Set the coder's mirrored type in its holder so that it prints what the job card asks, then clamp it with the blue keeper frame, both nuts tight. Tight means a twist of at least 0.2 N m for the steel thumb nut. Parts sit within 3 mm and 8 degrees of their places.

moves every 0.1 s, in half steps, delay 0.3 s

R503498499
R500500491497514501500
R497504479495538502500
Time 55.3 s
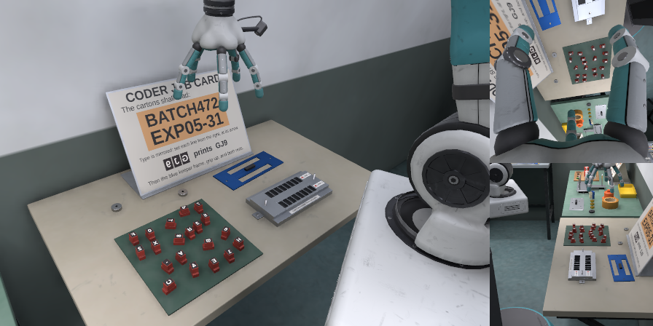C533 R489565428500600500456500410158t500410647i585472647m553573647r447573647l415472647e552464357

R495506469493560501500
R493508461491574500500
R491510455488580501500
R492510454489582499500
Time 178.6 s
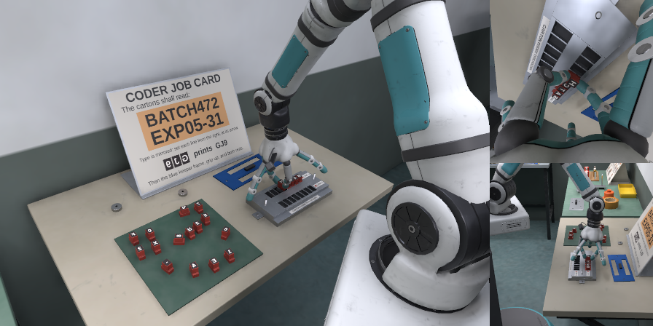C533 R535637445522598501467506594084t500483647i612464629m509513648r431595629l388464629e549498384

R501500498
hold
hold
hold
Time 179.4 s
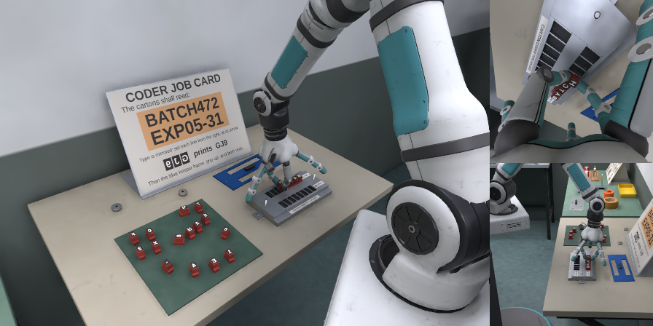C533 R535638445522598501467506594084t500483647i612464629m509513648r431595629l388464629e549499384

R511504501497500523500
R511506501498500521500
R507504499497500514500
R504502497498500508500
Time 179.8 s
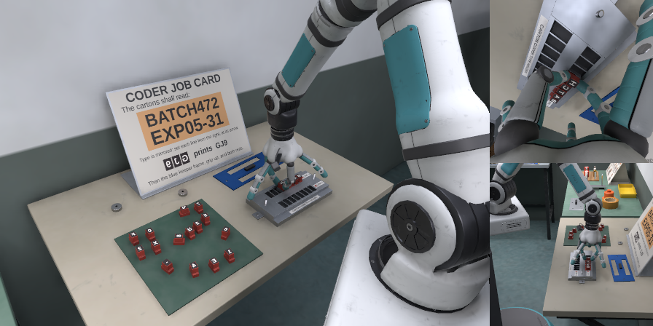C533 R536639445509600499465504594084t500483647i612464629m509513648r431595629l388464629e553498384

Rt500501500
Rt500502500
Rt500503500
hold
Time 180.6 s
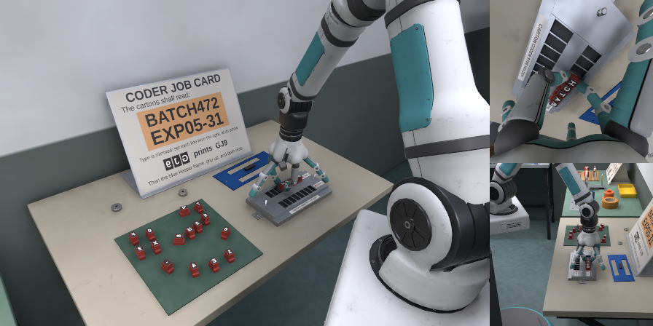C533 R536639445501600499465502594084t500483648i612464629m509513648r431595629l388464629e555498385

Rt500498499m501502500
Rt500498500
Rt500497500m502502501
Rt500496501
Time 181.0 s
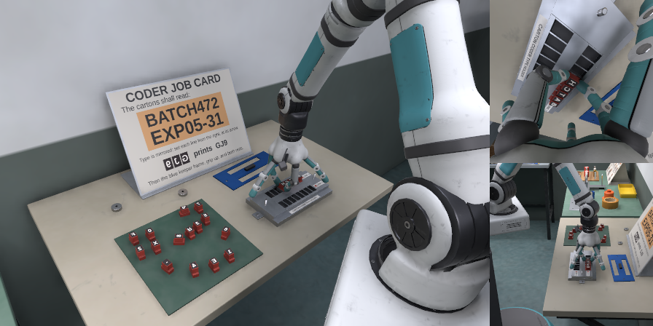C533 R536639445501600499465502594086t500481647i612464629m509513647r431595629l388464629e555498385

Rm502501501
Rt500497501
Rm502500501
hold
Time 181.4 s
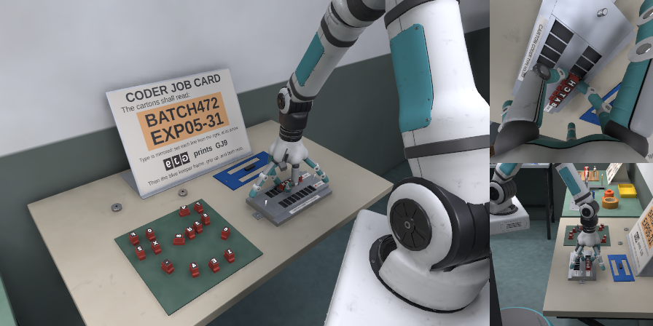C533 R536639445501600499465502594089t500476647i612464629m510514647r431595629l388464629e555498385

hold
R500474496m502500501
R493454488
R473460460500502500500m501501500
R453482432500506500500t500501499m500502500
R437494415502508501500t500502499
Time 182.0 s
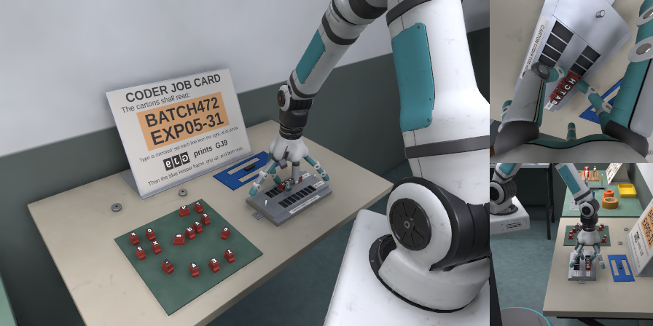C533 R536635444501600499465502594090t500475648i612464629m511514648r431595629l388464629e556495381

R432498408501508503500m500502500
R432500404499508502500m501502500
R432500404499508502500
R430500403499510502500
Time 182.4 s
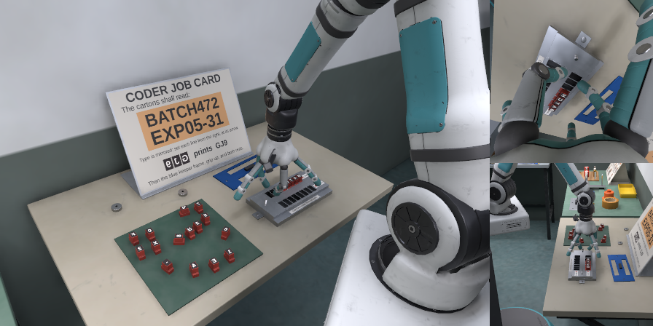C533 R523632427501600500470501595090t500477647i612464629m511515648r431595629l388464629e552491371

R430500403499510502500m501501500
R430500403499508502500
R432502404499508502500
R431500406499508502500
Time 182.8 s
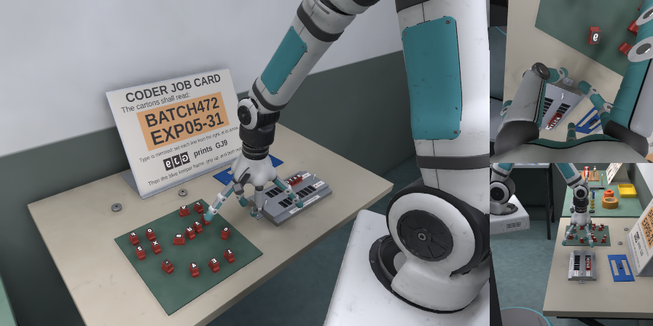C533 R508633407501600500477500597091t500477647i612464629m512517648r431595629l388464629e548488361

R431500406499508502500m500500499
R435504410499508502500
R441508420499508502500m499499499
R459516444
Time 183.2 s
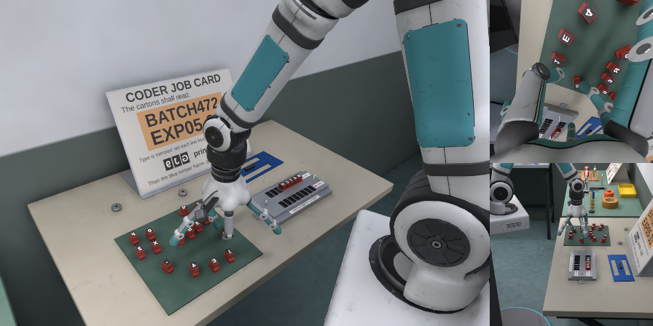C533 R493633386501600501483499598092t500477647i612464629m513517648r431595629l388464629e542488354

R476520468
R489514486497502501500
hold
R502500501499500502500
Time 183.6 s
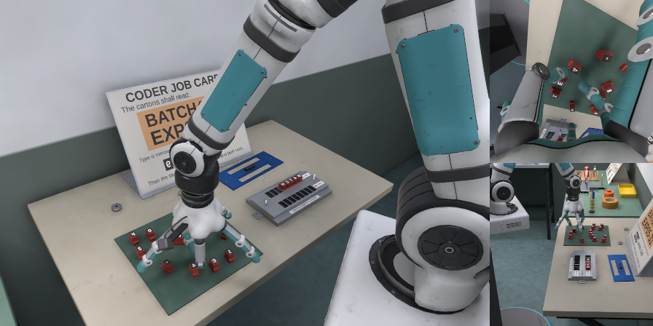C533 R483636373501600501486499599091t500477647i612464629m512517647r431595629l388464629e536490350

R504498502
hold
hold
hold
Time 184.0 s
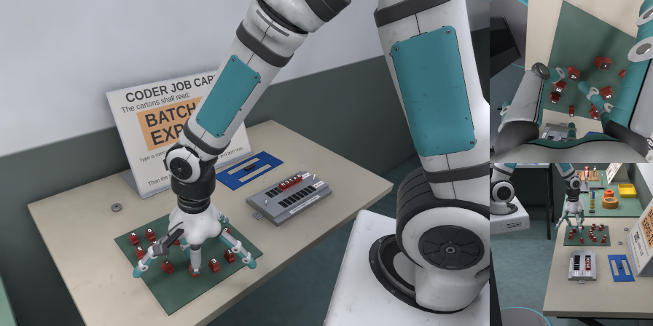C533 R483637372500600500487500599091t500477647i612464629m512516647r431595629l388464629e535490350

hold
hold
R503498504
hold
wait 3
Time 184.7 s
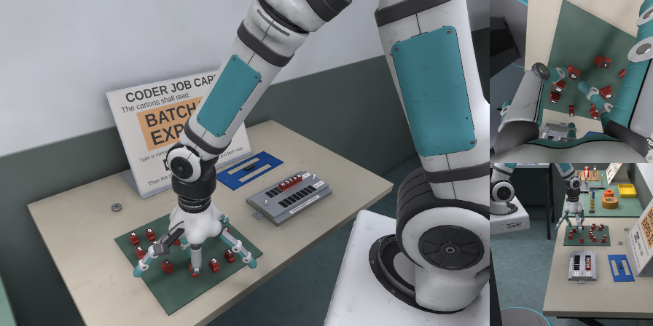C533 R483637373500600500487500599091t500477647i612464629m512516647r431595629l388464629e535490351

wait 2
R502506501
R502514501
R502520501500498500500
R502520501
R502512501
R503506499
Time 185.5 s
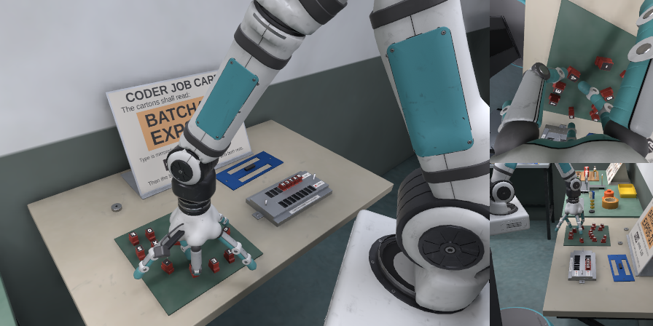C533 R483640373500600500486500599091t500477647i612464629m512516647r431595629l388464629e533491352

hold
hold
hold
Rt500503500m499499500
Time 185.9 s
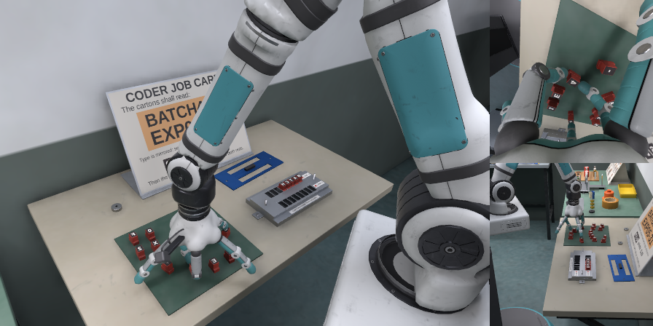C533 R483642373500600500486500599091t500477647i612464629m512516647r431595629l388464629e531492352

hold
Rm499499500
Rt500503500m499498500
hold
Rt500503500
Rm499499500
Rm499499500
Rt500501500
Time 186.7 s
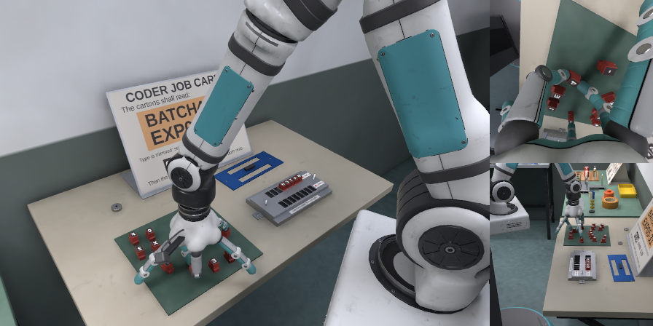C533 R483642373500600500486500599086t500482647i612464629m511514647r431595629l388464629e531492352

Rt500502500m499499500
hold
Rt500502499m499498500
hold
Rm500498500
R502494501t500500499
R504474502
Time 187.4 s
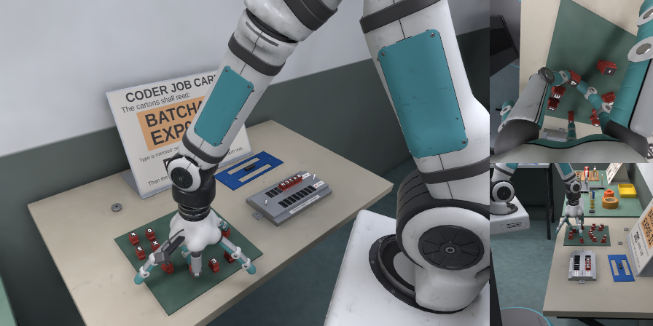C533 R483642373500600500486500599084t500484647i612464629m510514648r431595629l388464629e531492352

R504454504m500498500
R515446519500498500500
R529450537499496497500
R545466562501494494500
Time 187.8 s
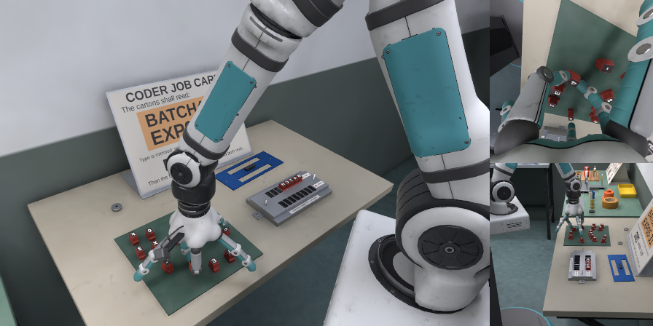C533 R483637373500600500486500599085t500483646i612464629m511514648r431595629l388464629e535490351

R559482583502492492500
R567494595500492491500
R571498600501490489500
R571500600501490489500
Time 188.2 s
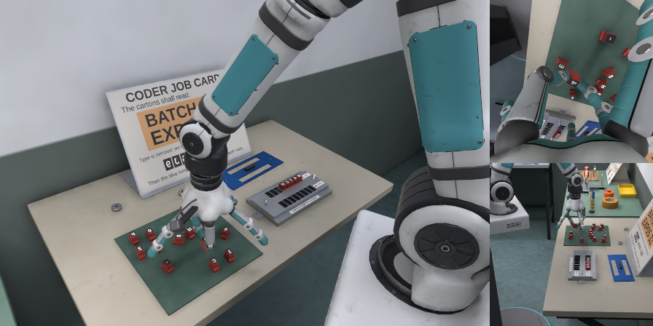C533 R492630385503600501481500598085t500483646i612464629m511513649r431595629l388464629e543487352

R572500598501490489500
R571500600501490489500
R573502601503490490500
R574502599503490490500
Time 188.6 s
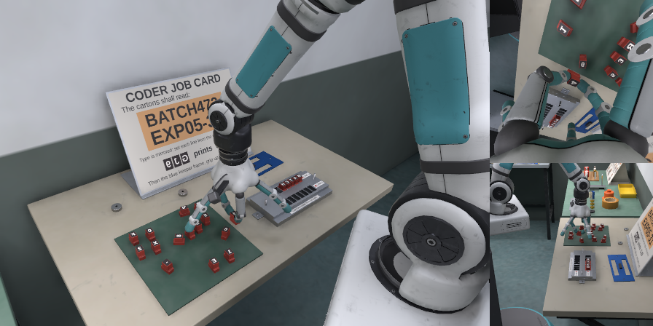C533 R507630406510599500475502597085t500483646i612464629m511513649r431595629l388464629e546488361

R572500598501490489500
R566502593501490489500
R559506583501492489500
R545512562502494492500
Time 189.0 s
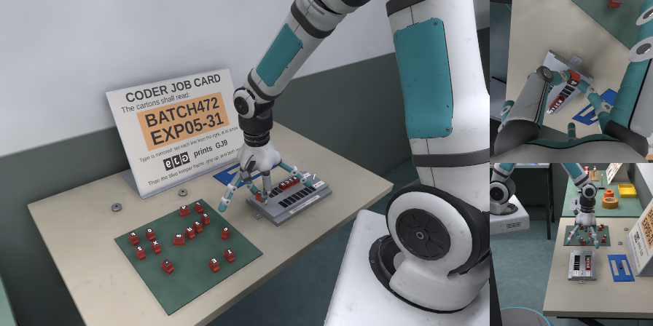C533 R522630428517599501468505595085t500483646i612464629m511513649r431595629l388464629e548491371

R530516539
R514510518501498498500
R504502504501498498500
hold
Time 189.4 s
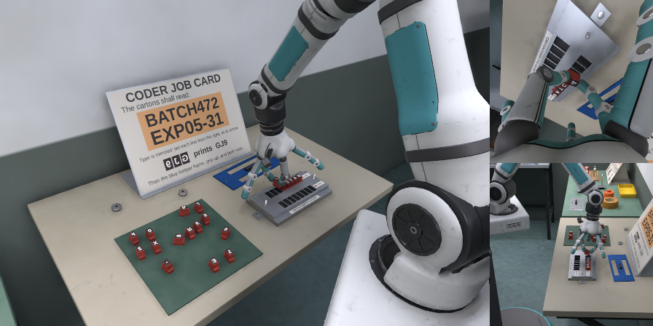C533 R532632441521598501464507593085t500483646i612464629m511513649r431595629l388464629e549496379

hold
hold
hold
hold
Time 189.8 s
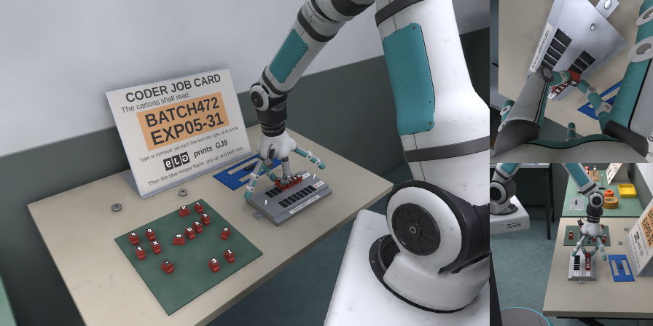C533 R533633442522597502463507593085t500483646i612464629m511513649r431595629l388464629e549496380

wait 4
R501498498
hold
hold
R503498495513504509500
R505500494522508518500
R505502494518506513500
R503508499
R500514500
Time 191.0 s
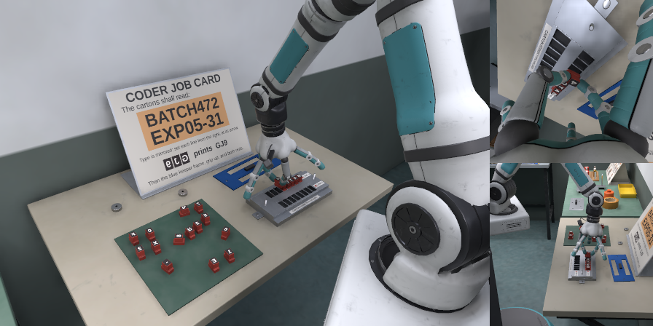C533 R532633442518598508465499594085t500483646i612464629m511513649r431595629l388464629e551494376

R500512500
R501506498
hold
hold
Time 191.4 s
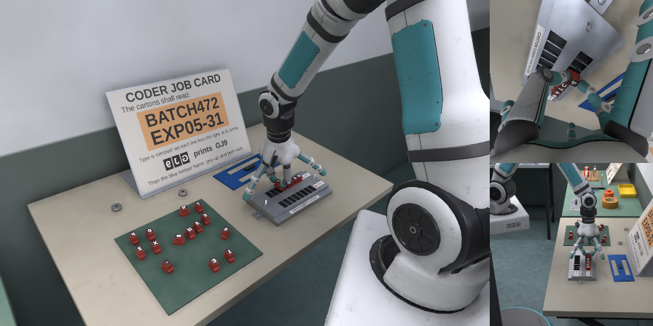C533 R533635442515598512467493594085t500483646i612464629m511513649r431595629l388464629e551494377

hold
R502500501
R502502501
hold
R499500497
